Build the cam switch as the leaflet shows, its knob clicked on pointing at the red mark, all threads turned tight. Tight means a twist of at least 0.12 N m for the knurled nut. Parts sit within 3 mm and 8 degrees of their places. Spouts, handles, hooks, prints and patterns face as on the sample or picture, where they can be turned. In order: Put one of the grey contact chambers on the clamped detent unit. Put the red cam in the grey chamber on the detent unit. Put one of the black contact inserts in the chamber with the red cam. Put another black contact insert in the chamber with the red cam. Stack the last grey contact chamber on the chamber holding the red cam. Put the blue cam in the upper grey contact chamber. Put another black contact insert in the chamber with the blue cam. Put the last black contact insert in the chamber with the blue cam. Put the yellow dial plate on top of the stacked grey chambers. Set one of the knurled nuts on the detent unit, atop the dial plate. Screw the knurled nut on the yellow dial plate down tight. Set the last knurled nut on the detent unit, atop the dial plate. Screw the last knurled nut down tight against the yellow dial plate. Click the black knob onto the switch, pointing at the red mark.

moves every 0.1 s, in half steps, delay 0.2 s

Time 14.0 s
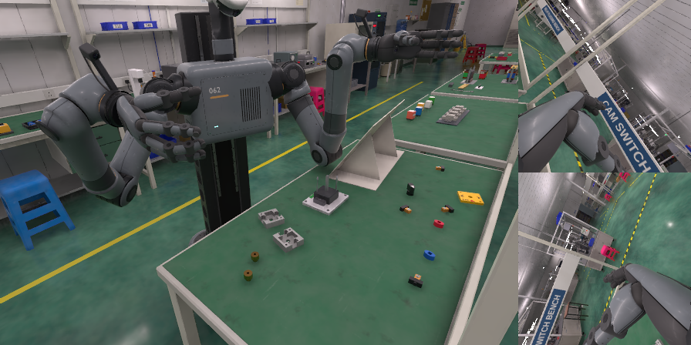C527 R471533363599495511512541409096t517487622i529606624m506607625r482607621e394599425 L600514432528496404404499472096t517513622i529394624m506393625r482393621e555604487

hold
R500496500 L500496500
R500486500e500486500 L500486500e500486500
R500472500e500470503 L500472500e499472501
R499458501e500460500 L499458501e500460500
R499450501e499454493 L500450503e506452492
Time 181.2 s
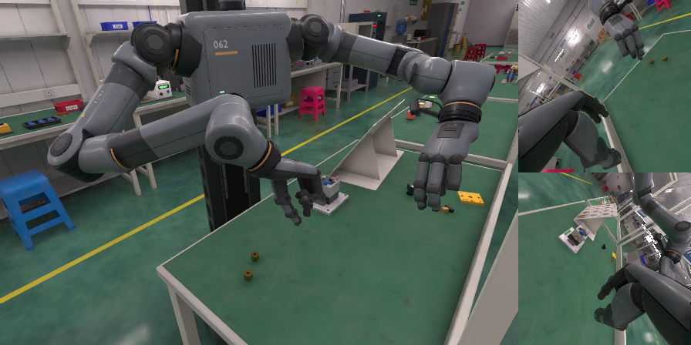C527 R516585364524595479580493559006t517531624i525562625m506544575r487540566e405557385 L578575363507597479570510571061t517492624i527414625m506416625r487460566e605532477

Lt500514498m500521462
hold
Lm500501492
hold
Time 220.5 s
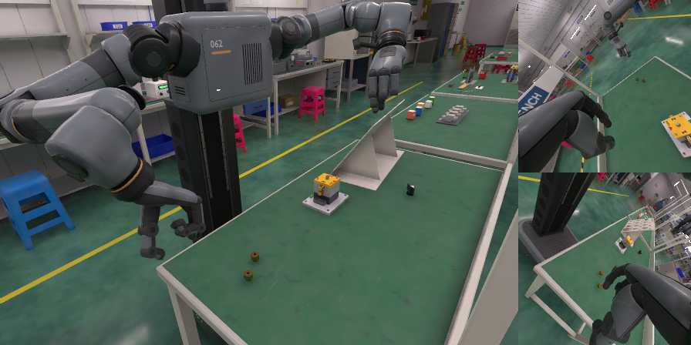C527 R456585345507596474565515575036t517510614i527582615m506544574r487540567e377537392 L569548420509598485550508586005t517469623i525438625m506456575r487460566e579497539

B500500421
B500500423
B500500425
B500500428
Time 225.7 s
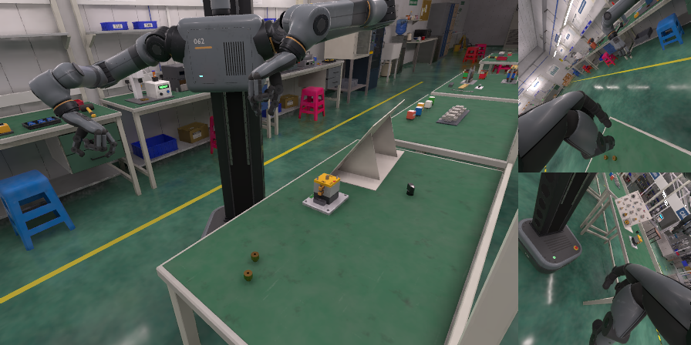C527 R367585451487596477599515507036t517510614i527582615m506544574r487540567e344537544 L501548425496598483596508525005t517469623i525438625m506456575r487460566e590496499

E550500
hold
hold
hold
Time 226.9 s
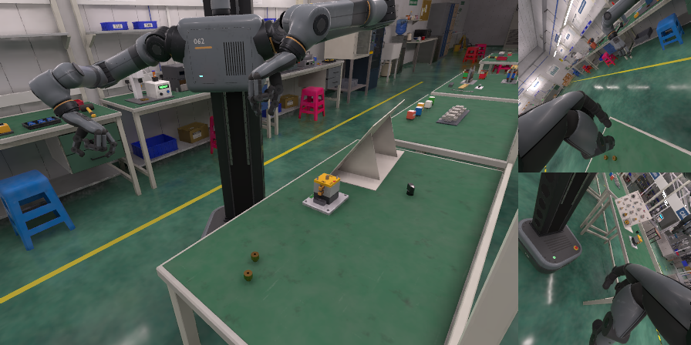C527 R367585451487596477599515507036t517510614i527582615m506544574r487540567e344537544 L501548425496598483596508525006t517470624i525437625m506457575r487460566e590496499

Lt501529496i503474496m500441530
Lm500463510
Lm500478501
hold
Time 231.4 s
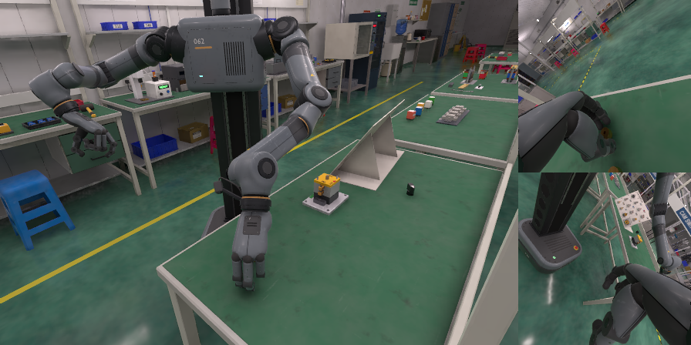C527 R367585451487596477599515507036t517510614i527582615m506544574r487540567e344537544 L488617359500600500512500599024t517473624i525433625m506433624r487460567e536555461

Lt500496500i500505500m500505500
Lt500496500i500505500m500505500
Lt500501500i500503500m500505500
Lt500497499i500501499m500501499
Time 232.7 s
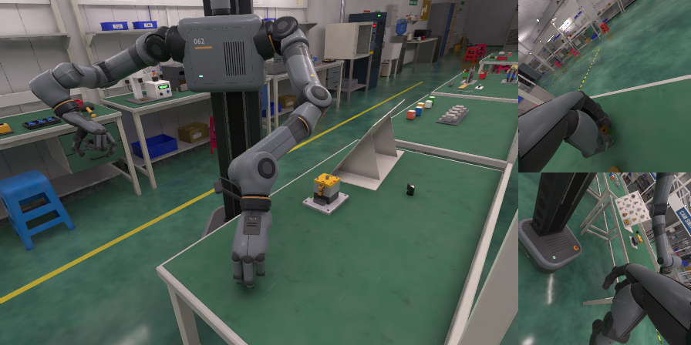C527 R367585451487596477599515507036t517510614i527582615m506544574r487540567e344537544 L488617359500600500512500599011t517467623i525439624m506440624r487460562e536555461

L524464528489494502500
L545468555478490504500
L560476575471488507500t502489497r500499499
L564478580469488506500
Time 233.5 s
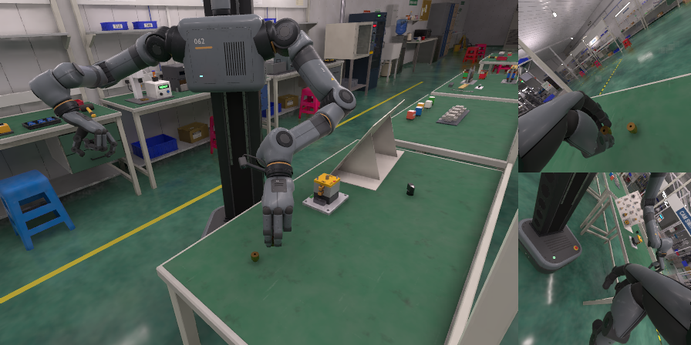C527 R368585451487596477599515507036t517510614i527582615m506544574r487540567e344537544 L504607378497597475499525597011t517467623i525439624m506440624r487459558e562562485

L562480573504488501500
L563480574506486499500
L563480574506486499500e548464561
L563480571506486499500e546456560
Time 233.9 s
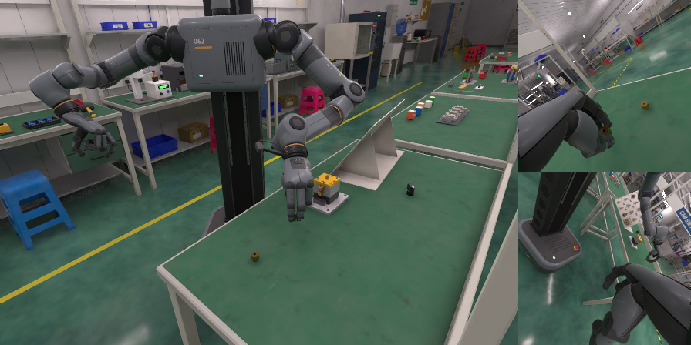C527 R367585451487596477599515507036t517510614i527582615m506544574r487540567e344537544 L515603392498596471491528596011t517467623i525439624m506440624r487458557e574559500

L563480571508486498500
L563480571512486501500
L564480573514486500500
L565480571519486501500
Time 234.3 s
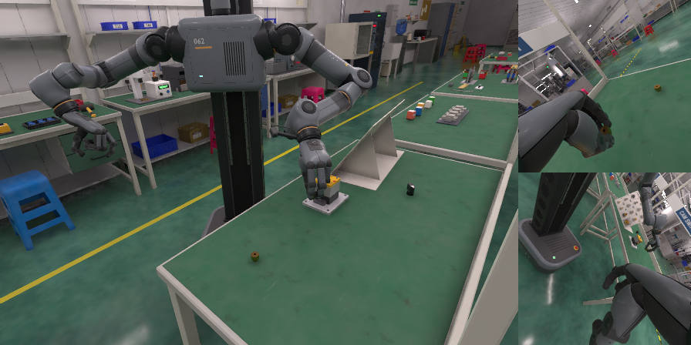C527 R367585451487596477599515507036t517510614i527582615m506544574r487540567e344537544 L531598410502597476480524595011t517467623i525439624m506440624r487458557e584550514

L562482566521486502500e529424546
L555484561521488502500
L544494549516490501500
L529508532510494500500
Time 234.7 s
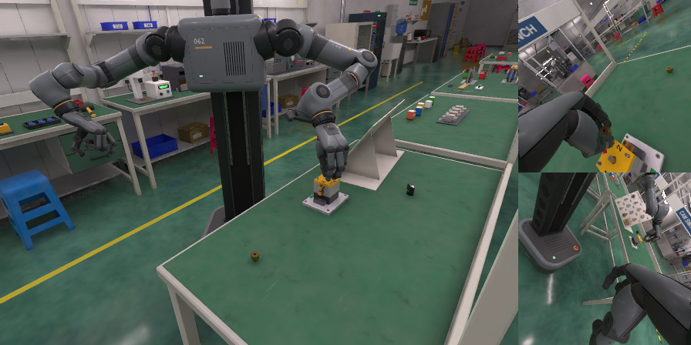C527 R367585451487596477599515507036t517510614i527582615m506544574r487540567e344537544 L544593426502599488470512595011t517467623i525439624m506440624r487458557e591536527

L516512516506496499500
L507506507
hold
L500500500
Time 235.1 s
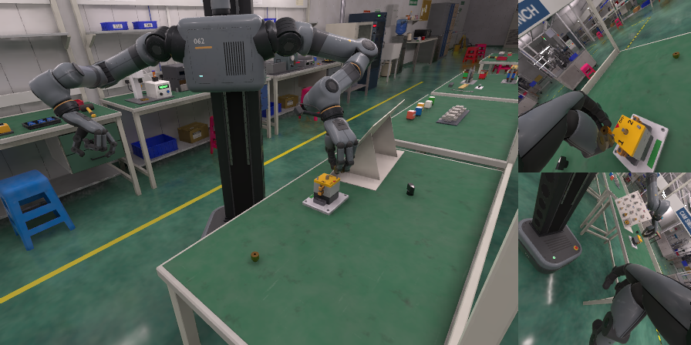C527 R367585451487596477599515507036t517510614i527582615m506544574r487540567e344537544 L551594434502600496466504594011t517467623i525439624m506440624r487458557e592530533

hold
L499500497
L497502493
L496504492
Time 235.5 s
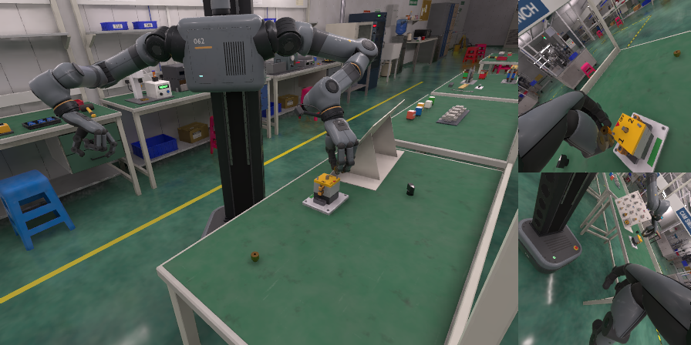C527 R367585451487596477599515507036t517510614i527582615m506544574r487540567e344537544 L551594434502600497465504594011t517467623i525439624m506440624r487458557e592530533

L498508496
L498510499
L499510502t500489497r500499500
L499510502
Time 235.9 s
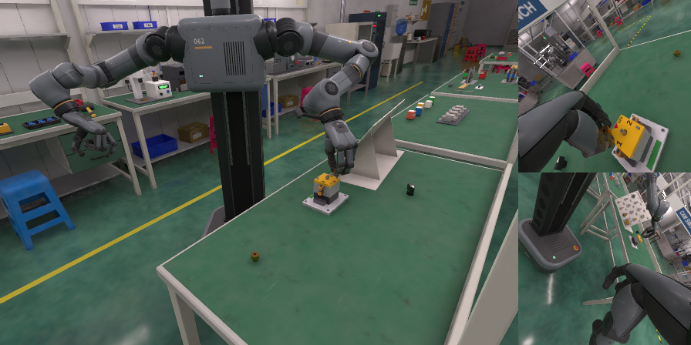C527 R367585451487596477599515507036t517510614i527582615m506544574r487540567e344537544 L550595432502600497465504594011t517467623i525439624m506440624r487458557e592531531

L500512500502500501500
L500498500500500500500
L498492499
hold
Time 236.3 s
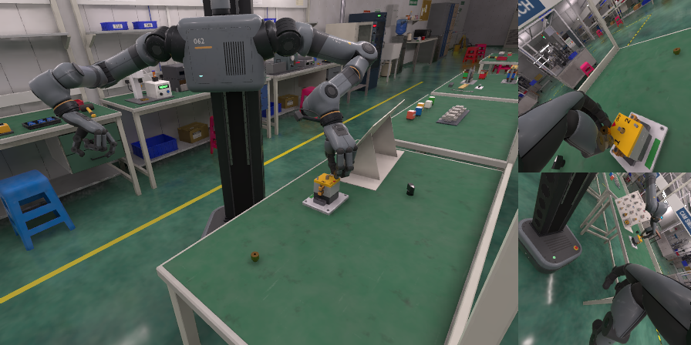C527 R367585451487596477599515507036t517510614i527582615m506544574r487540567e344537544 L550597433502600497465504594011t516467623i525440624m506440624r486457557e591532531

L497494501500500500500
hold
hold
Lt502492498i500504499m500505498
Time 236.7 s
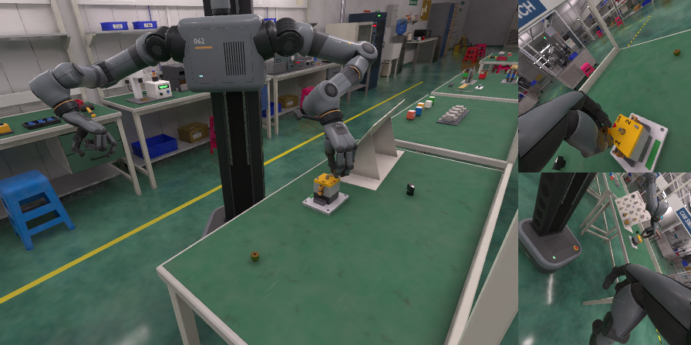C527 R367585451487596477599515507036t517510614i527582615m506544574r487540567e344537544 L550596433502600496465504594011t516467623i525440624m506439625r486457557e591532532

L502500501t501497499i500501499m500502499
Lt500501500i500499500m500499500
Li500499500m500498500
Lt500502500i500498500m500498500
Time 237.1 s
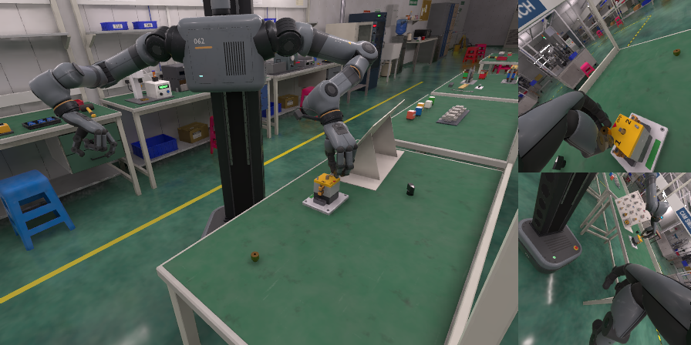C527 R367585451487596477599515507036t517510614i527582615m506544574r487540567e344537544 L550596433502600497465504594012t516468623i525439624m506439625r486457557e591532532

Lt500502500i500498500m500497500
Lt500506500i501494500m500494500r500501501
Lt500507500i501493500m500493500r500501505
Lt501505500m500495500r500501505
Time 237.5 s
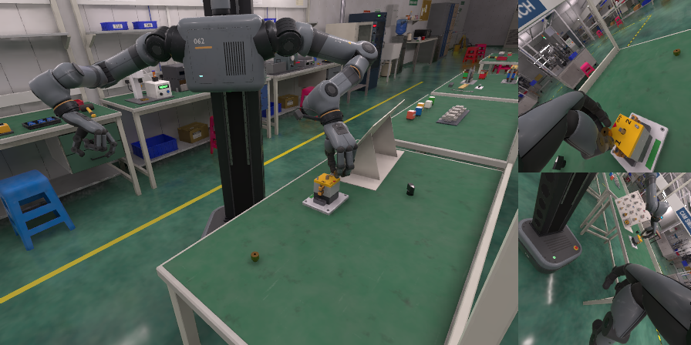C527 R367585451487596477599515507036t517510614i527582615m506544574r487540567e344537544 L550596433502600497465504594017t516470623i525437624m506436625r486457557e591532532

Lt501503500r500501505
Lr500501505
Lr500501505
hold
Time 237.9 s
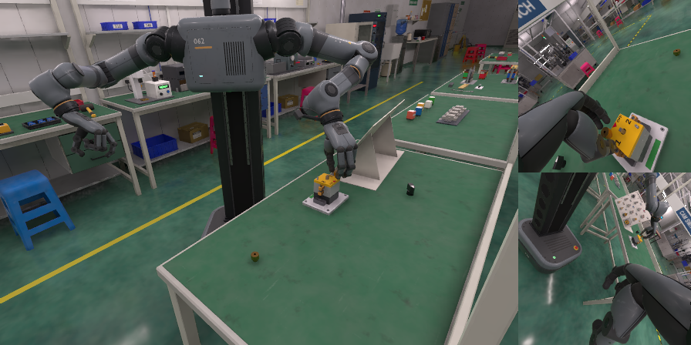C527 R367585451487596477599515507036t517510614i527582615m506544574r487540567e344537544 L550596433502600497465504594029t517476623i526431624m506430625r487459562e591532532

hold
L513500502503500502500
L527500506507500504500
L520500516505500503500
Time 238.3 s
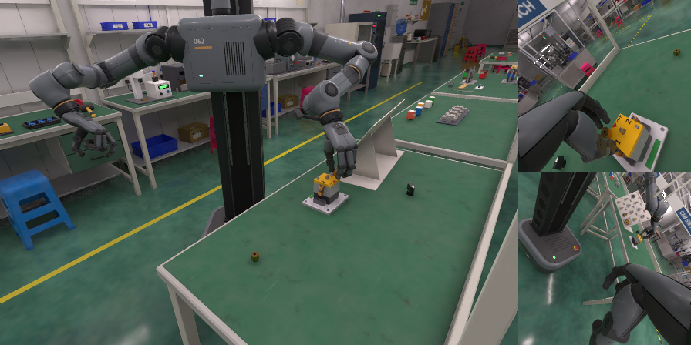C527 R367585451487596477599515507036t517510614i527582615m506544574r487540567e344537544 L551596433502600497465503594029t517476623i526430624m506430625r487460567e591532532

L503500524
L493500517
L485500504
L476500496
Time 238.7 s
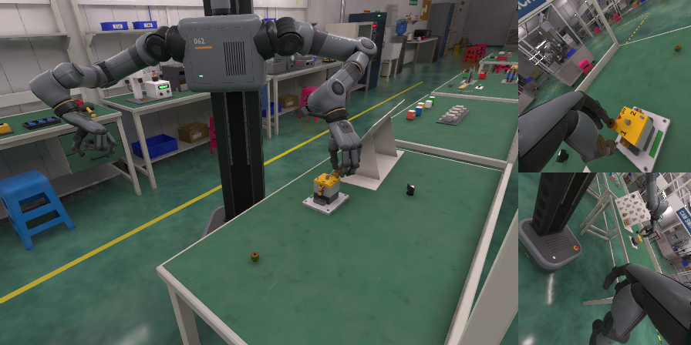C527 R367585451487596477599515507036t517510614i527582615m506544574r487540567e344537544 L554596436500600500465500594030t517476623i526430624m506430625r487460567e592529536

L468500490i500505500
L463500490i499507500e502510465
L466500486e500512464
L492500473i500501500m500505499
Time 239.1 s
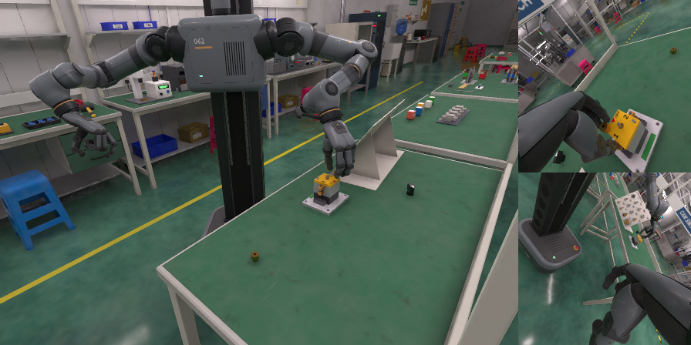C527 R368585451487596477599515507036t517510614i527582615m506544574r487540567e344537544 L549596435500600500465500594032t517476623i526429625m506427625r487460567e592531533

L521500461i500499499m500506498
L525500474m500502499
L517500492i500499500
L514500505m500499500
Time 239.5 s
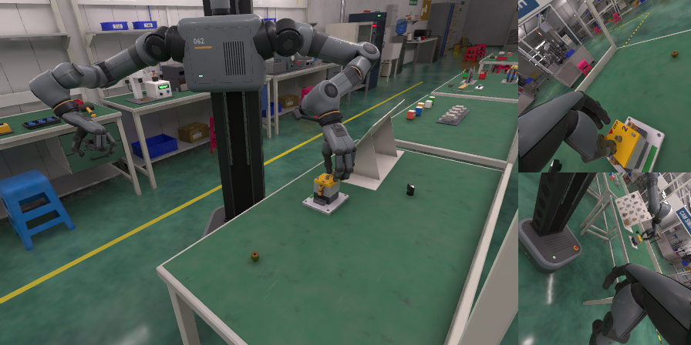C527 R367585451487596477599515507036t517510614i527582615m506544574r487540567e344537544 L549596429500600500465500594029t517476623i525431624m506431624r487460567e592532526

L518500510
L523500506
L524500507t498497500
L514500526
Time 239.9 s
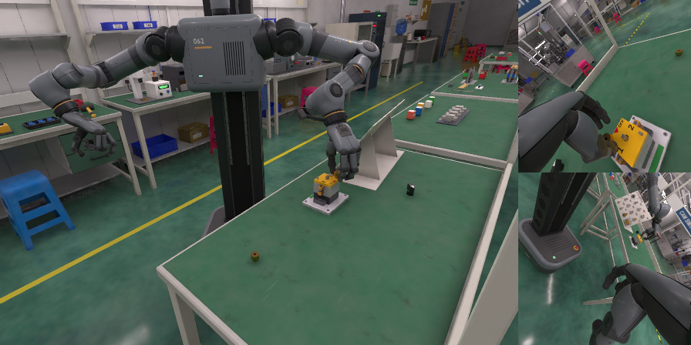C527 R367585451487596477599515507036t517510614i527582615m506544574r487540567e344537545 L552596430500600500465500594032t518479624i526431625m506430624r487460567e592531528

L499500545t499495499
L489498534t500499500
L485498512
L476502496e503502478
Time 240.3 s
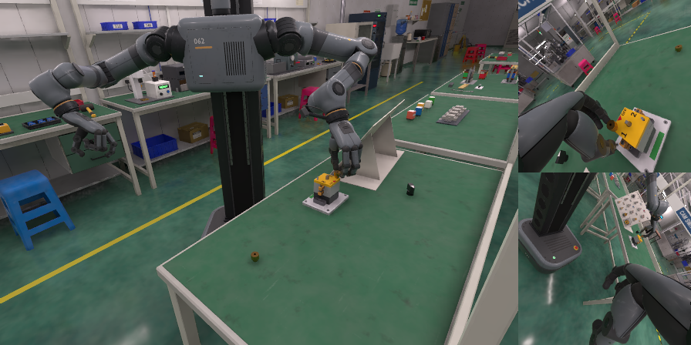C527 R367585451487596477599515507036t517510614i527582615m506544574r487540567e344537544 L554596436500600500465500594029t516475624i526429625m506430624r487460567e592529535

L466502489i499506499
L462500489i499507499
L466498486i500506499m500501500
L492500473i500501500m500505500
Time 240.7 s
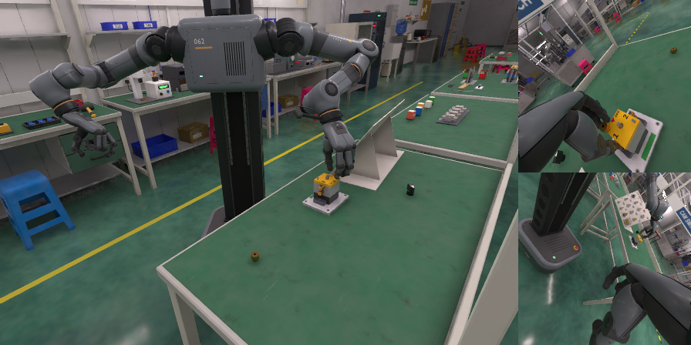C527 R368585451487596477599515507036t517510614i527582615m506544574r487540567e344537544 L549597435500600500465500594031t516476624i526429625m506427625r487460567e592530532

L521500461i500499500m500506499
L526500472i500498500m500502500
L517500492
L514498507i500499500m500499500
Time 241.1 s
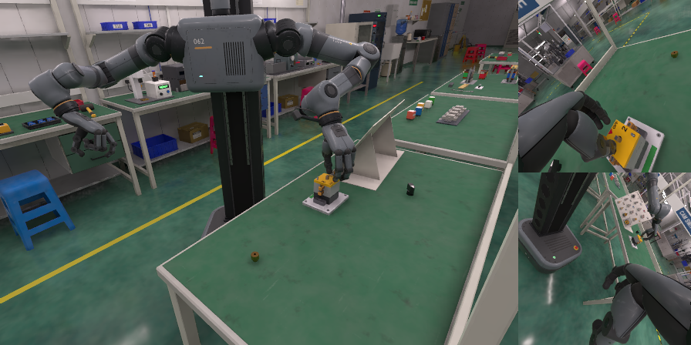C527 R367585451487596477599515507036t517510614i527582615m506544574r487540567e344537545 L549596429500600500465500594028t516476624i525431625m506431625r487460567e592533526

L519498511
L523500506t498499499
L524502504t498497499
L514502526e501482527
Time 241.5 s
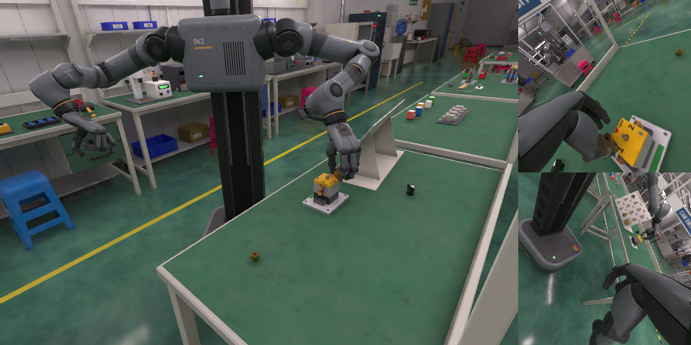C527 R367585451487596477599515507036t517510614i527582615m506544574r487540567e344537545 L552596430500600500465500594032t518479624i526430624m506430625r487460567e592531528

L500500546t499495499
L488498535t500498500
L483498510t501500500
L476502496
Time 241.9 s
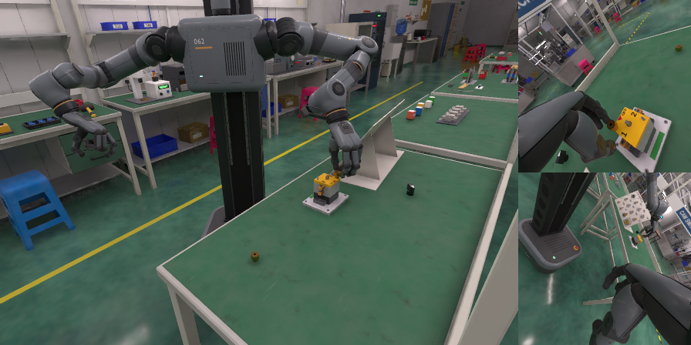C527 R367585451487596477599515507036t517510614i527582615m506544574r487540567e344537544 L554597436500600500465500594030t516476623i526429625m506430624r487460567e592528535

L466500489i499506499
L462500489i499507499
L466498486i499506499
L492500473i500501500m500505499
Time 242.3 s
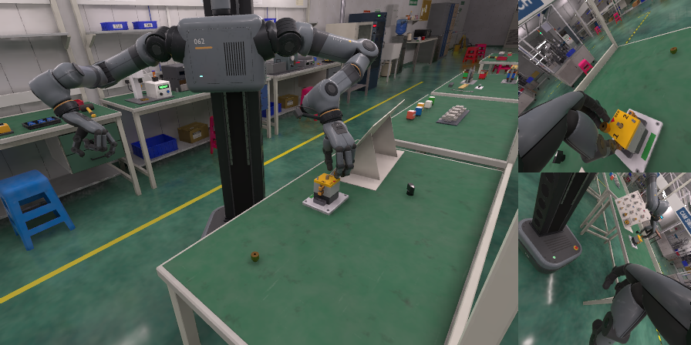C527 R368585451487596477599515507036t517510614i527582615m506544574r487540567e344537544 L549596435500600500465500594031t517476623i526429625m506427625r487460567e592530532

L521500461i500499500m500506498e504494473
L526500472m500502499e505488486
L517500492m500500501
L514500507m500499500
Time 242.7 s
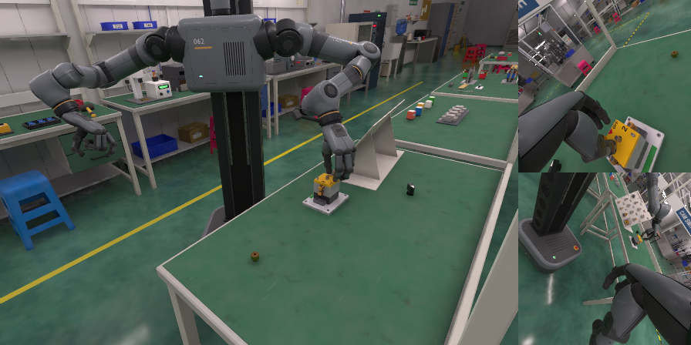C527 R367585451487596477599515507036t517510614i527582615m506544574r487540567e344537545 L548596430500600500465500594028t517476623i525432624m506430624r487460567e592532526

L517500511t498500500m500499500
L513500506t497499500
hold
Lt498497500
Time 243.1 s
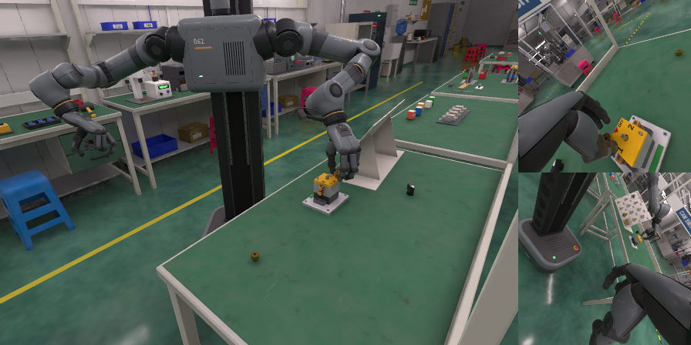C527 R367585451487596477599515507036t517510614i527582615m506544574r487540567e344537545 L551596430500600500465500594031t519478624i526431624m506430624r487460567e592530528

hold
Lt499495499
L503500499t499495499
L513500499t499494499
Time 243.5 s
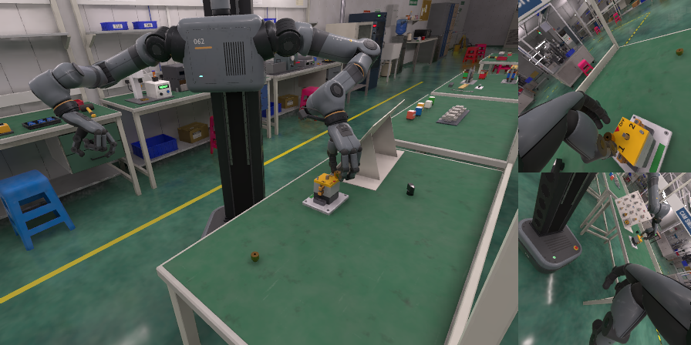C527 R367585451487596477599515507036t517510614i527582615m506544574r487540567e344537544 L552596430500600500465500594032t517479624i526431624m506430624r487460567e592530528

L519500501
L512500525
L499500545t500494499
L489500534t501499500
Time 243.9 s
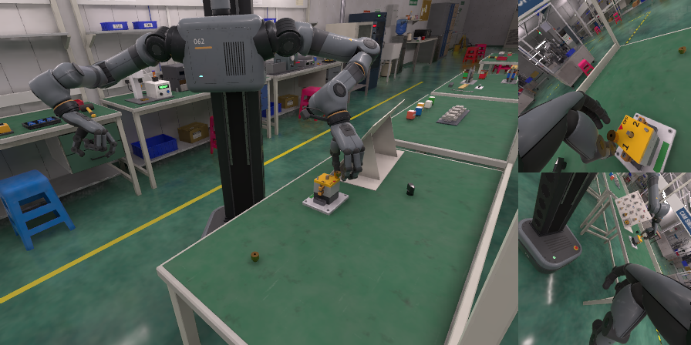C527 R367585451487596477599515507036t517510614i527582615m506544574r487540567e344537544 L554597430500600500465500594031t516478624i526431624m506430624r487460567e593529529

L485498512t501502500
L476500496
L466500489t501503500
L462500489i499507499e502512465
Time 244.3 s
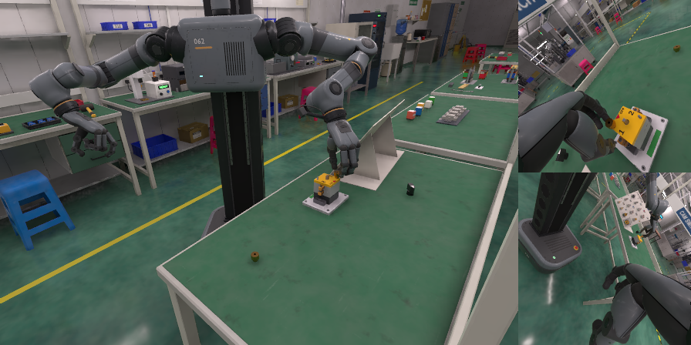C527 R367585451487596477599515507036t517510614i527582615m506544574r487540567e344537544 L553596436500600500465500594029t516474623i526425625m506430624r487460567e592528535

L466500486m500501500
L494500474i500501500m500505499
L521500461i500499500m500506499
L526500472m500502500
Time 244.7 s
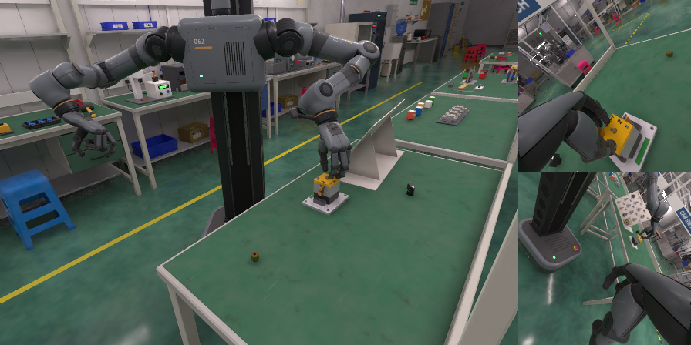C527 R367585451487596477599515507036t517510614i527582615m506544574r487540567e344537544 L546597433500600500465500594030t517476623i525432624m506428625r487460567e592531528

L517500492
L514500507m500499500
L517500511m500499500
L523500506t498498500
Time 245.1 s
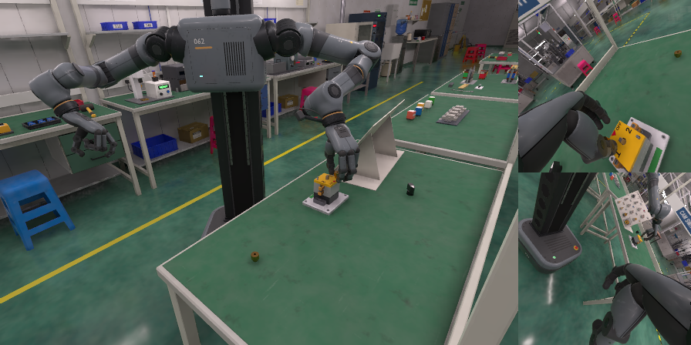C527 R367585451487596477599515507036t517510614i527582615m506544574r487540567e344537545 L550597428500600500465500594030t518477623i526431624m506431624r487460567e592531526

L524500504t497497500
L514500526
L499500545t498495500e499482540
L488498535t500498500
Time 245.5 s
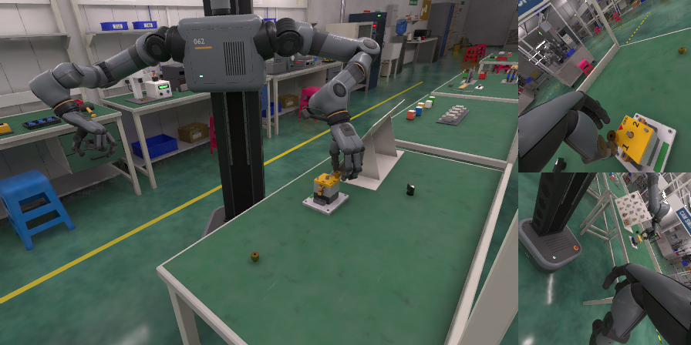C527 R367585451487596477599515507036t517510614i527582615m506544574r487540567e344537544 L554596431500600500465500594031t516478624i526431624m506430624r487460567e592529529

L485498512t501500500
L476502496i500504500
L466502489t501501500
L462500489i499507499
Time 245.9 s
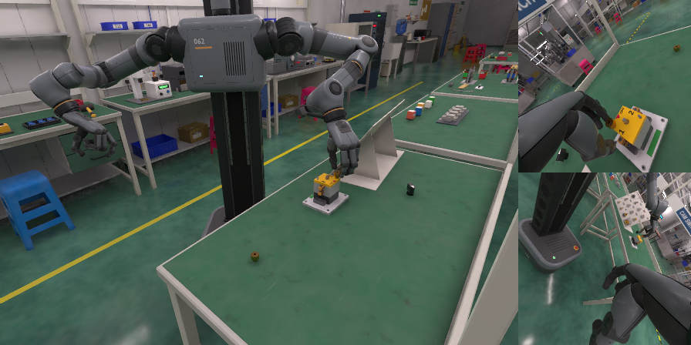C527 R367585451487596477599515507036t517510614i527582615m506544574r487540567e344537544 L553596437500600500465500594031t516475624i526425625m506430624r487460567e592527535

L466498486i499506499
L492500473i500501500m500505499
L521500461i500499500m500506499
L525500474m500502500
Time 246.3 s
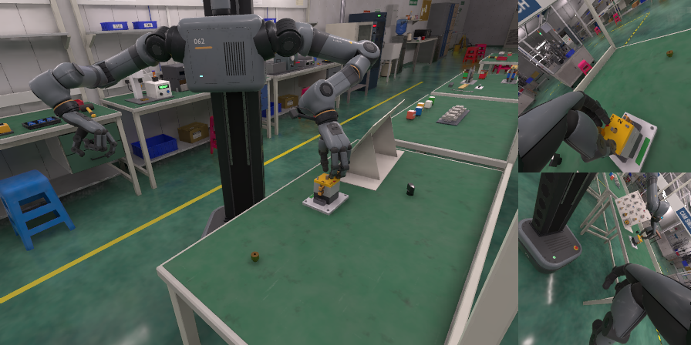C527 R367585451487596477599515507036t517510614i527582615m506544574r487540567e344537544 L546597433500600500465500594029t517476624i525432624m506427625r487460567e592531529

L517500492
L515500506i500499500m500499500e503484509
L518500510
L523500506
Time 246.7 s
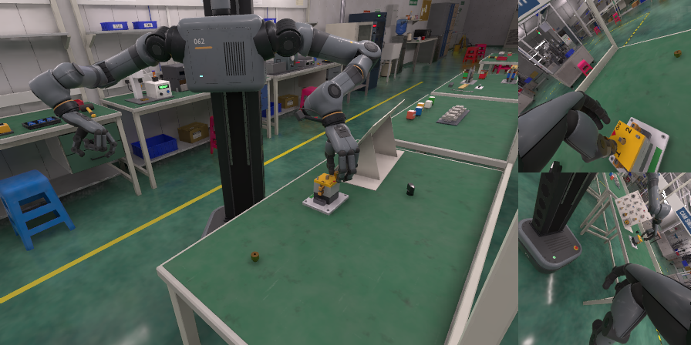C527 R367585451487596477599515507036t517510614i527582615m506544574r487540567e344537545 L550597429500600500465500594030t518477624i526431624m506431625r487460567e592531526

L524500504t497497499
L512500525
L500500546t498495499
L490500537t500498500
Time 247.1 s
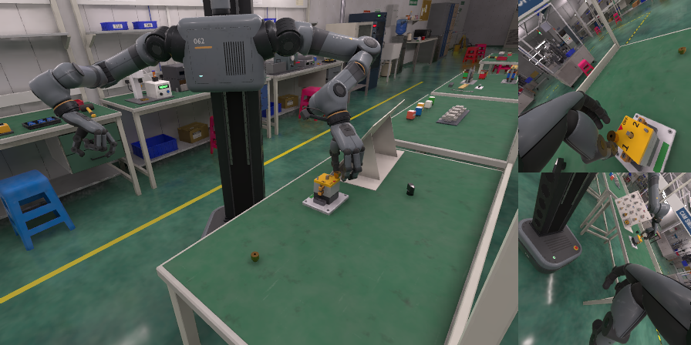C527 R367585451487596477599515507036t517510614i527582615m506544574r487540567e344537544 L554597431500600500465500594032t516478624i526430624m506430624r487460567e593528529

L485500512t501500500
L475500495
L466500489i499506499e502508468
L462500489i499507499
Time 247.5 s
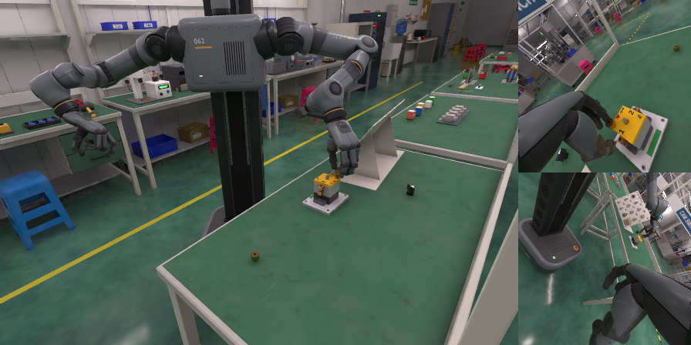C527 R368585451487596477599515507036t517510614i527582615m506544574r487540567e344537544 L552597436500600500465500594031t516475623i526425625m506430624r487460567e592527535

L466500486i499506500
L492500473i500501500m500505499
L521500461i500499501m500506499
L525500474i500498500m500502499
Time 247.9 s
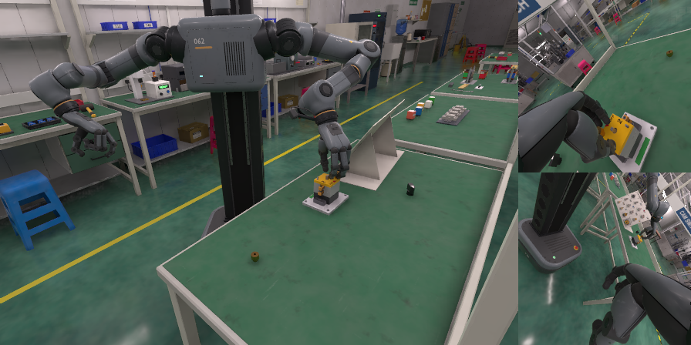C527 R367585451487596477599515507036t517510614i527582615m506544574r487540567e344537544 L546597433500600500465500594029t517476623i525432624m506428625r487460567e592530528

L517500492m500501500
L515500506m500499500
L518498510t499500500
L513500506
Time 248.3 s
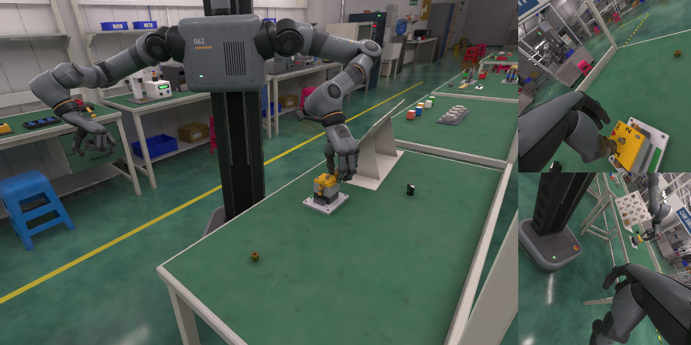C527 R367585451487596477599515507036t517510614i527582615m506544574r487540567e344537545 L550597429500600500465500594029t518477623i526431625m506431624r487460567e592530526

Lt498498500
L503500499t498497500
Lt498496500
hold
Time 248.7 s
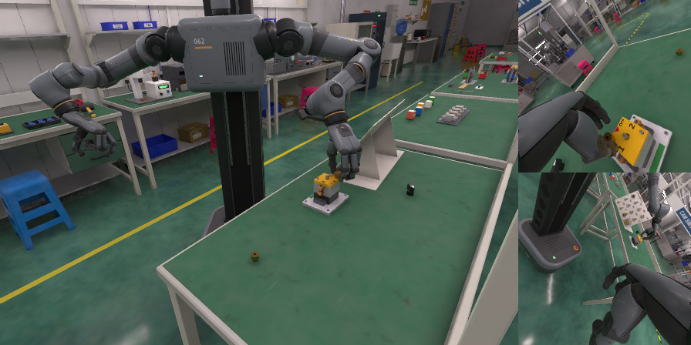C527 R367585451487596477599515507036t517510614i527582615m506544574r487540567e344537545 L552597430500600500465500594032t518479624i526431624m506430624r487460567e593529528

Lt498495499
Lt499495499
Lt499494499
hold
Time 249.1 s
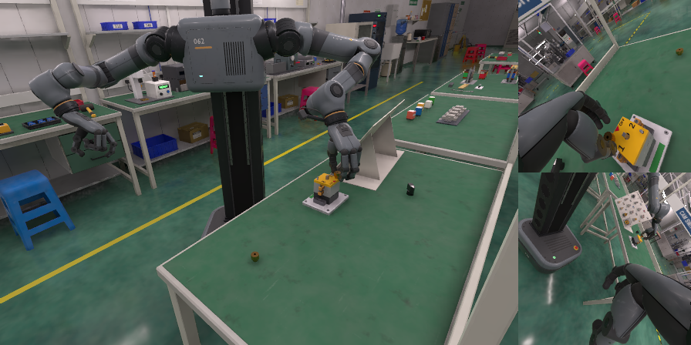C527 R367585451487596477599515507036t517510614i527582615m506544574r487540567e344537544 L552597430500600500465500594031t516478624i526431624m506430624r487460567e593529528

hold
L509500497t500494499
L518500498
L514500519t500493499e501482520
L502500543t501492499
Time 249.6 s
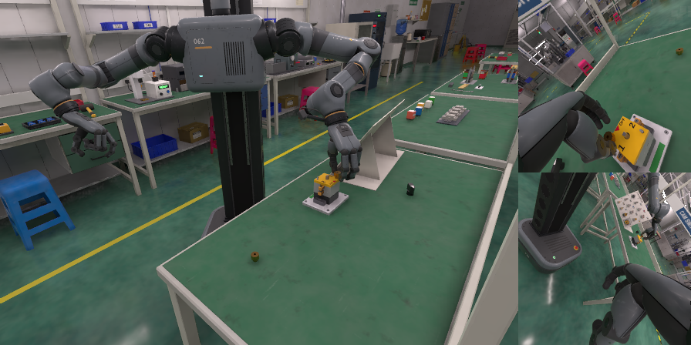C527 R367585451487596477599515507036t517510614i527582615m506544574r487540567e344537544 L552597430500600500465500594031t516478624i526431624m506430624r487460567e593529528

L491500538t501498500
L487498515t501503500
L477500499t501504500
L468502490t500504500
